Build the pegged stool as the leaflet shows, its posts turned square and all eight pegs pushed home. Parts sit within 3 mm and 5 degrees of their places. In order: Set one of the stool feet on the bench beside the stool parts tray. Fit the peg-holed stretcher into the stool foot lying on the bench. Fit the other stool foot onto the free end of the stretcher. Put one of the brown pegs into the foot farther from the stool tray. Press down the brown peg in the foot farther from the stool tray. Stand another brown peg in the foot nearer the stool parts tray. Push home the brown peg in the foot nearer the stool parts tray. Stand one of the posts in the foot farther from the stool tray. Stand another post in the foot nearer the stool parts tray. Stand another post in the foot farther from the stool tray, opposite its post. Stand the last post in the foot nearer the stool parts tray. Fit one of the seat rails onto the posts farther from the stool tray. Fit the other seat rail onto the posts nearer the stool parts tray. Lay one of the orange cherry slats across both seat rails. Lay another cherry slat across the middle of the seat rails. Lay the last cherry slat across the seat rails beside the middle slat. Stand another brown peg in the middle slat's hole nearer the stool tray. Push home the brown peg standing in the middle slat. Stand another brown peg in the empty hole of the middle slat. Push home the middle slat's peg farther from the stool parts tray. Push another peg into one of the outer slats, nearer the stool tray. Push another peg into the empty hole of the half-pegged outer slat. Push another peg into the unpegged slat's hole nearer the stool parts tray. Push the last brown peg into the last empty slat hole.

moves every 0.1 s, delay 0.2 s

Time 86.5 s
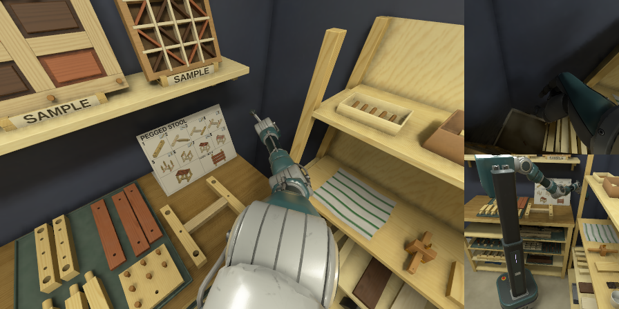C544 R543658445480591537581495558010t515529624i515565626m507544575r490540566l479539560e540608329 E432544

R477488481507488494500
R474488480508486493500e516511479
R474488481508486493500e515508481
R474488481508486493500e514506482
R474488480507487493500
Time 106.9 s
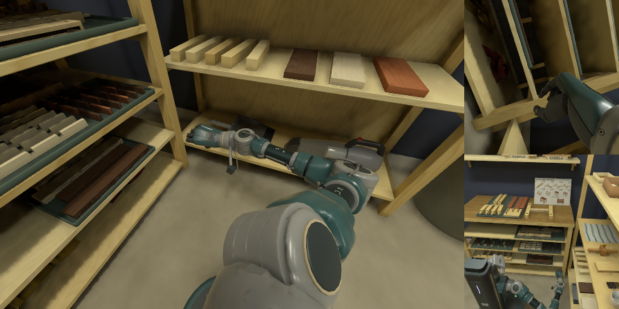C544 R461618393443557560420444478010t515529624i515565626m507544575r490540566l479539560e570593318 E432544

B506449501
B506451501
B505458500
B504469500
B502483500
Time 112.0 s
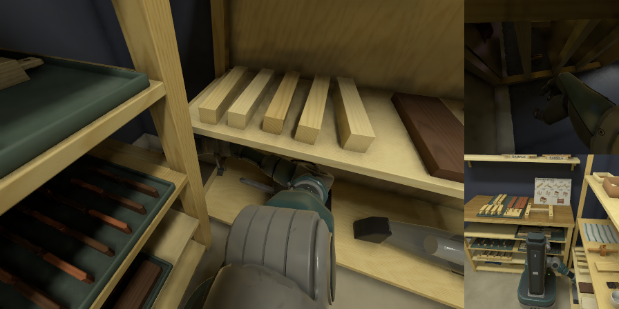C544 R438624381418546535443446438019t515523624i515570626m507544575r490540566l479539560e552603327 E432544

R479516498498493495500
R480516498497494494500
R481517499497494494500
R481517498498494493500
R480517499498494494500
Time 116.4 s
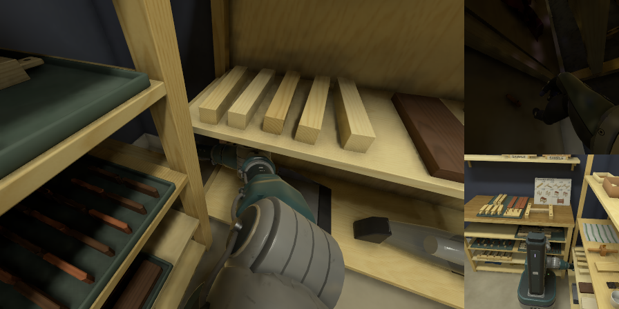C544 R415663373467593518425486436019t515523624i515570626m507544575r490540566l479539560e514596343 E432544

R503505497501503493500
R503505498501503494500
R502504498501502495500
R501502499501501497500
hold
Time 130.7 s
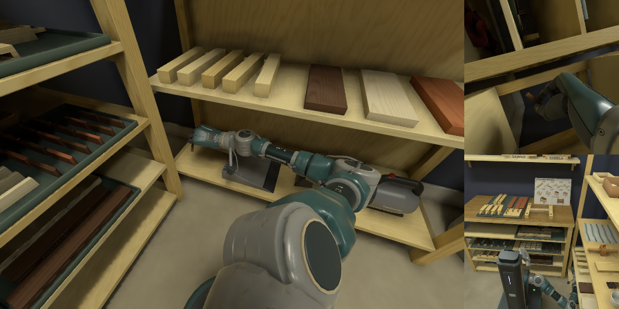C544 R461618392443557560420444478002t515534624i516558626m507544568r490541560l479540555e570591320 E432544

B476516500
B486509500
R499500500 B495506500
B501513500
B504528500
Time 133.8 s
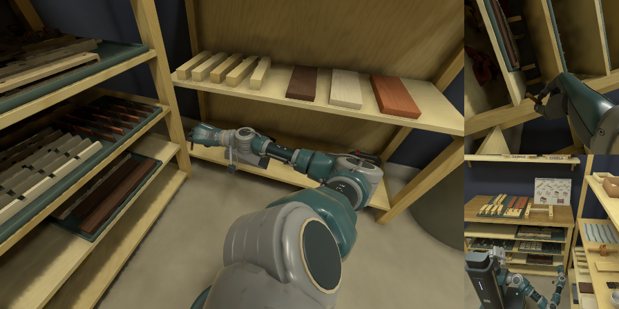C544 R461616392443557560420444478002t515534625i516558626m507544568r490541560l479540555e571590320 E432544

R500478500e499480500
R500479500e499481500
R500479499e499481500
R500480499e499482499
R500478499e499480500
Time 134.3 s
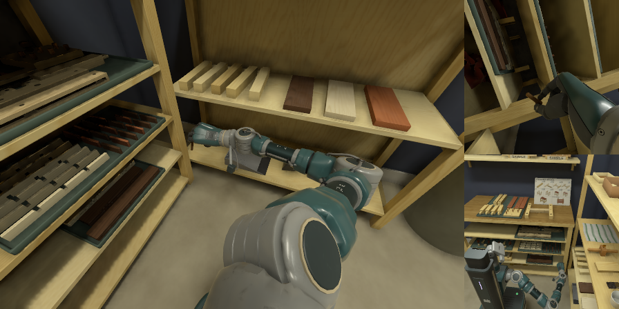C544 R461616392443557560420444478002t515534625i516558626m507544568r490541560l479540555e571590320 E432544

R500478500e499479500
R499476500e499478500
R499475500e499477500
R500476499e499477500
R500475499e500477500
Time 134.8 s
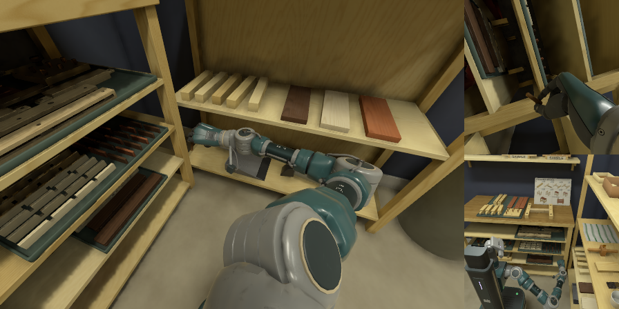C544 R461616392443557560420444478002t515534625i516558626m507544568r490541560l479540555e571591320 E432544

R500477499e500479500
R500478500e499481500
R500478500e499480500
R500477500e499479500
R500477499e499479500
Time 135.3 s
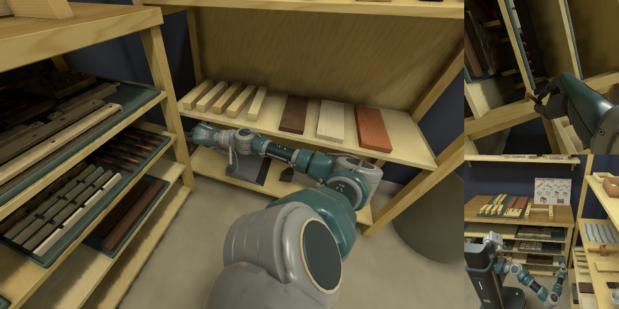C544 R461616392443557560420444478002t515534625i516558626m507544568r490541560l479540555e571591320 E432544

R500477499e500478500
R500477499e500479500
R500479499e499481500
R500479500e499481500
R500478500e499480500
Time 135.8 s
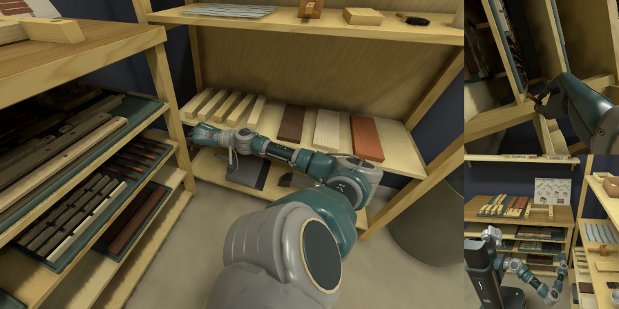C544 R461616392443557560420444478002t515534625i516558626m507544568r490541560l479540555e571590320 E432544

R500478499e499480500
R500478499e499480500
R500478499e499479500
R499477500e499478500
R500476499e499478500
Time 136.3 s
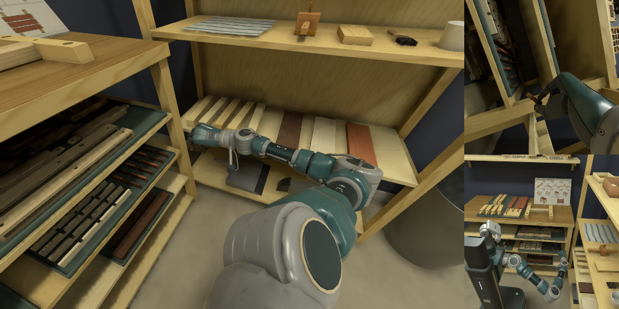C544 R461616392443557560420444478002t515534625i516558626m507544568r490541560l479540555e571591320 E432544

R500475499e499478500
R500476499e499478500
R500477500e499478500
R500476500e499478500
R500475499e499477500
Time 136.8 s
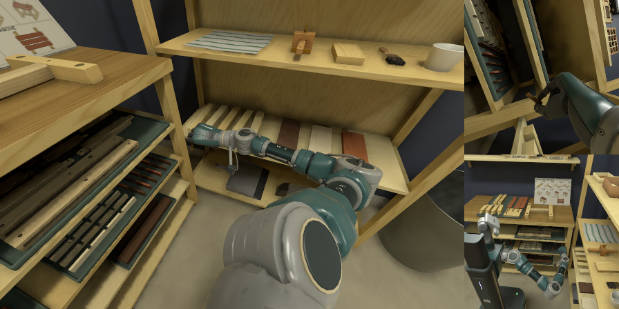C544 R461616392443557560420444478002t515534625i516558626m507544568r490541560l479540555e571591320 E432544

R499476499e499478500
R500479499e499480500
R500482499e498483499
R500485499e498485499
R500488499e498489500
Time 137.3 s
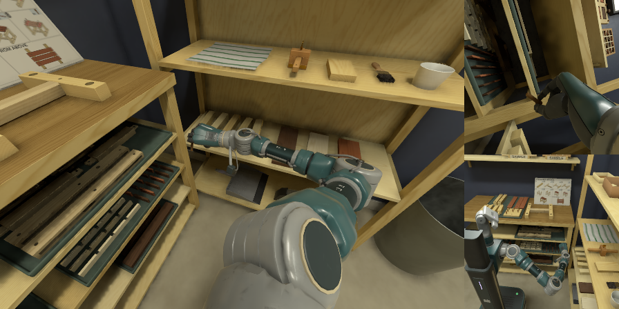C544 R461617392443557560420444478002t515534625i516558626m507544568r490541560l479540555e571591319 E432544

R500492499e499494500
hold
hold
hold
R500498500
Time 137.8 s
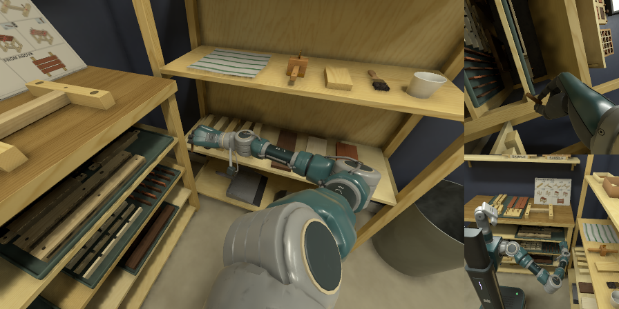C544 R461618392443557560420444478002t515534625i516558626m507544568r490541560l479540555e570591319 E432544

R500496500
R500493499e499495500
R500489499e499491500
R500486499e499487500
R500484499e499485500
R499480499e499481500
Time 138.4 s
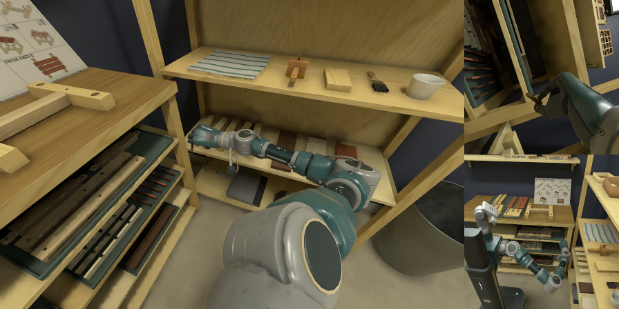C544 R461618392443557560420444478002t515534625i516558626m507544568r490541560l479540555e570591319 E432544

R499476499e499478500
R500473499e500476501
R500470499e501474502
R500474499e500477501
R500476500e499478501
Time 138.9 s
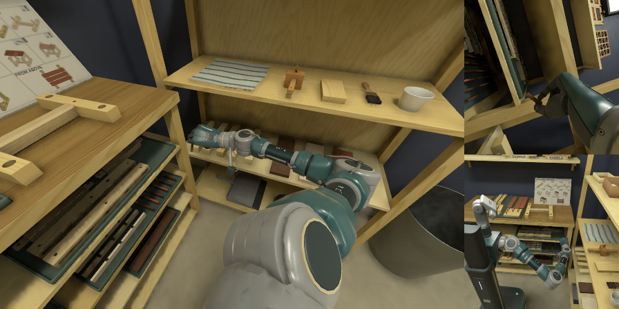C544 R461617392443557560420444478002t515534625i516558626m507544568r490541560l479540555e570591319 E432544

R500478500e499479500
R500477499e499479500
R500477499e499479500
R500477499e499479500
R499476499e499478501
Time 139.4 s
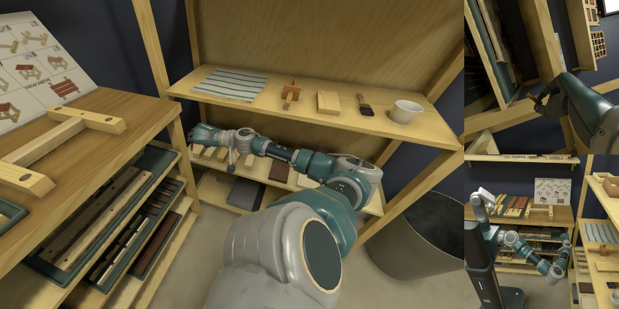C544 R461616392443557560420444478002t515534625i516558626m507544568r490541560l479540555e571590319 E432544

R499477499e499479501
R500478499e499480500
R500478500e499480500
R500478499e499480500
R500478499e499480500
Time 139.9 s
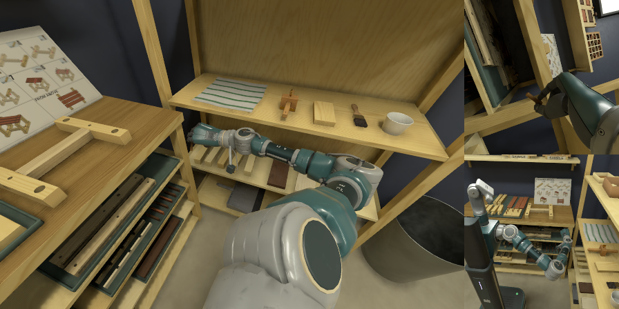C544 R461616392443557560420444478002t515534625i516558626m507544568r490541560l479540555e571589319 E432544

R500477499e499479500
R500476499e499478500
R499475499e499477501
R500476499e499478500
R500475499e499478500
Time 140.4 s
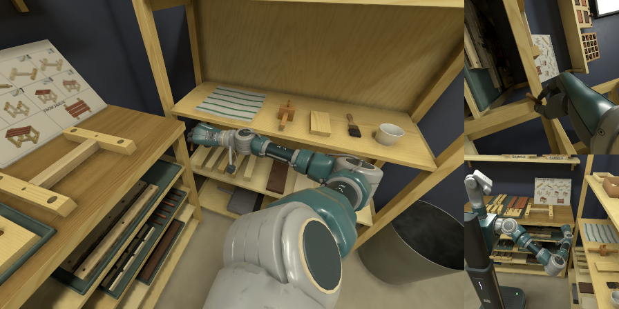C544 R461616392443557560420444478002t515534625i516558626m507544568r490541560l479540555e571590319 E432544

R500477499e499478500
R499477499e499479500
R500477499e499478501
R500477499e499479500
R500476499e499478500
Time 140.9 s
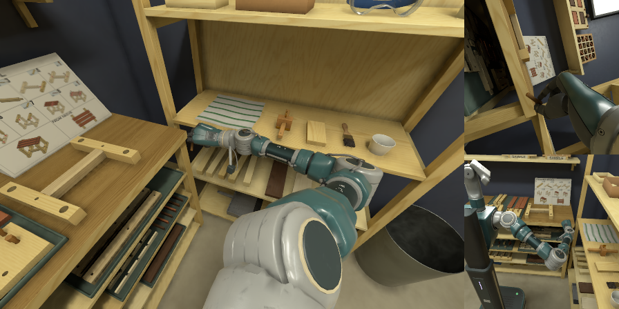C544 R461616392443557560420444478002t515534625i516558626m507544568r490541560l479540555e571590319 E432544

R500476499e499478500
R500475499e499477501
R499477499e499479500
R499476499e499478501
R500478499e499480500
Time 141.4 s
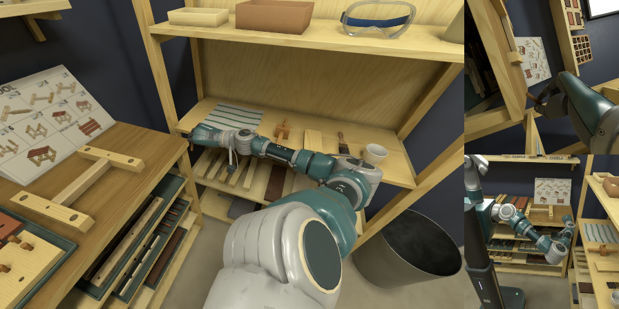C544 R461616392443557560420444478002t515534625i516558626m507544568r490541560l479540555e571590319 E432544

R500477499e499479500
R500477499e499479500
R500476499e499478500
R500476499e499478500
R500475499e499477500
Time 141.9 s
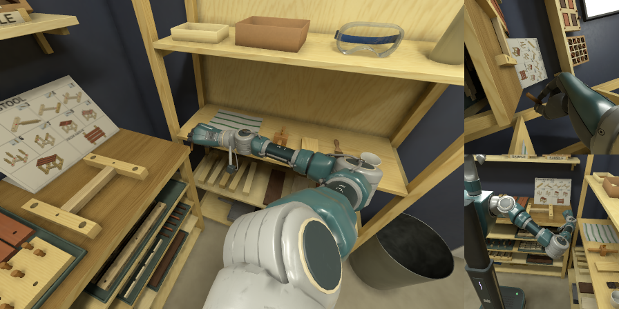C544 R461616392443557560420444478002t515534625i516558626m507544568r490541560l479540555e571590319 E432544

R499476498e499477501
R499477498e499479500
R499479499e498481500
R500482499e498483499
R500486499e498486499
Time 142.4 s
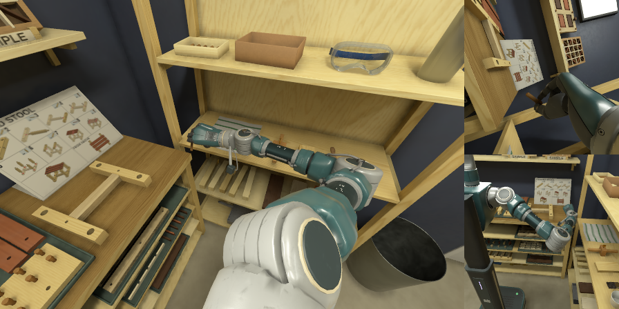C544 R461616392443557560420444478002t515534625i516558626m507544568r490541560l479540555e571590319 E432544

R500489499e499490499
R500492499e499494500
hold
hold
hold
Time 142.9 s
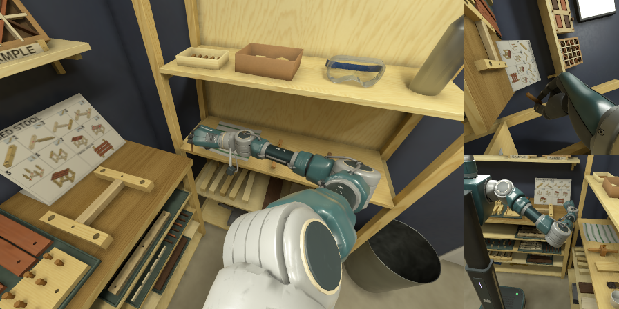C544 R461618392443557560420444478002t515534625i516558626m507544568r490541560l479540555e570591319 E432544

R500497499
R500491499e499493501
R499482499e499484501
R499474498e499477501
R500471498e500474501
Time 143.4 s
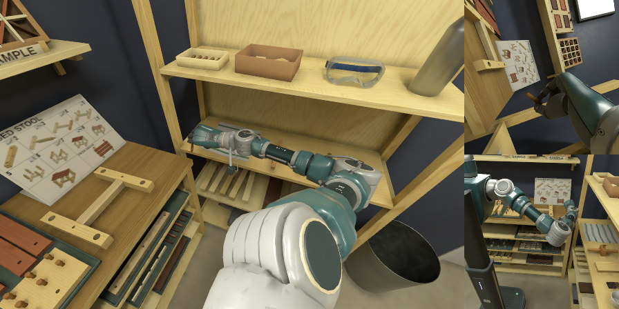C544 R461617392443557560420444478002t515534625i516558626m507544568r490541560l479540555e570592319 E432544

R500472499e500474501
R500474499e499476501
R500479499e498480500
R500485499e497486499
hold
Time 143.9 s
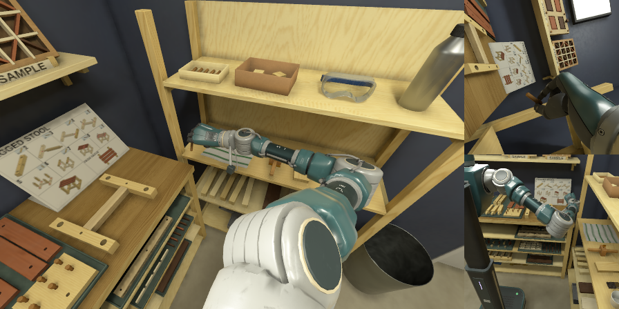C544 R461616392443557560420444478002t515534625i516558626m507544568r490541560l479540555e571591319 E432544

hold
hold
hold
hold
hold
R499499499500501500500
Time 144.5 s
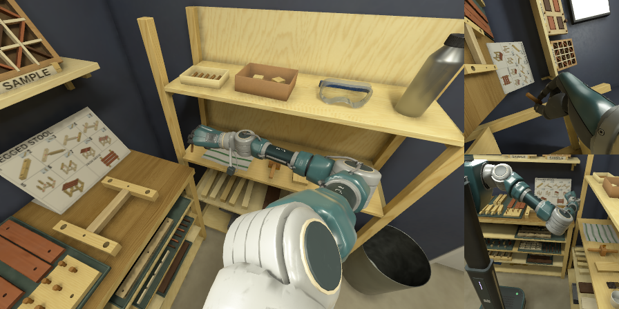C544 R461618392443557560420444478002t515534625i516558626m507544568r490541560l479540555e570591318 E432544

R498500500500502499500
R497502500499504498500
R497503501499506496500
R496505501499508496500
R495506501498510495500
R494510500497512494500
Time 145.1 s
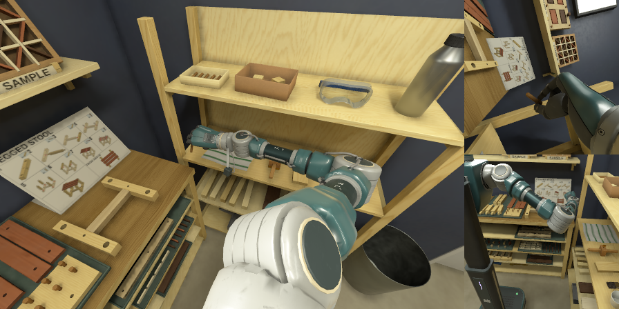C544 R460619393449559563417446484002t515534625i516558626m507544568r490541560l479540555e570589320 E432544

R492512499496513493500e492486515
R491518496496515492500e488499512
R490522492495515491500e485513508
R489523488494514491500e484520505
R489522485494511493500e484528499
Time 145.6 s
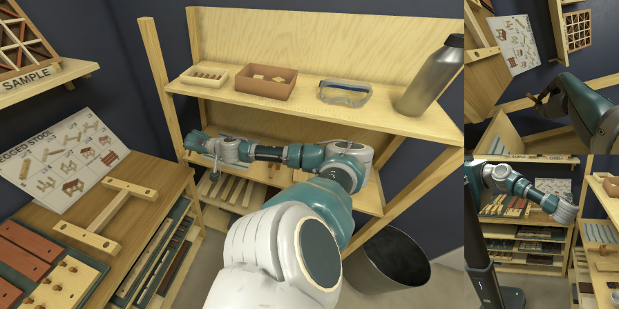C544 R458627392471568567411456506002t515534625i516558626m507543568r490541560l479540555e567582326 E432544

R488521482495508494500e484533495
R487522479495507494500e482539490
R485522475494505493500e479544485
R481523469493503493500e475548479
R478524462493501493500e472550474
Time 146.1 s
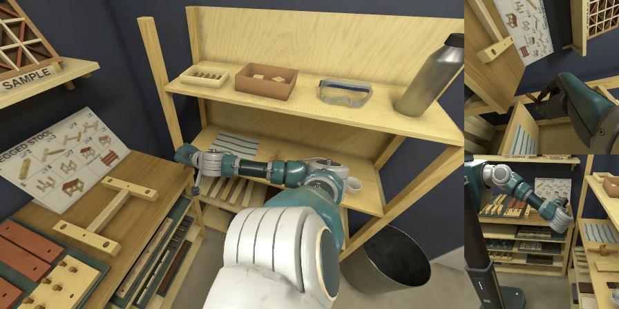C544 R452639384491577563408469525002t515534625i516558626m507543568r490541560l479540555e559597325 E432544

R476523456493499493500e470547472
R475520451493496493500e470540472
R475517448493493493500e471533473
R475513445494490493500e473526476
R477509445494488493500e476521480
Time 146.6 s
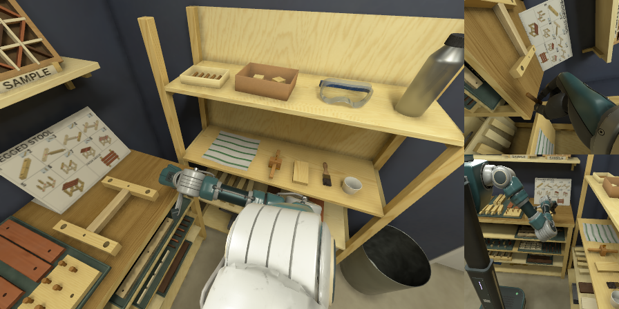C544 R441650364500585553405484526002t515534625i516558626m507544568r490541560l479540555e545621313 E432544

R480505449495487494500t501508497i501493498e480515484
R485502459496489495500t501509497i501492498m500501499r500500499l500500499e485510489
R491500473498493497500t501510497i501490498m500501498r500501498l500501499e491505494
R496499487499496498500l500501498e496502498
Ri502489497m500500497r500501498
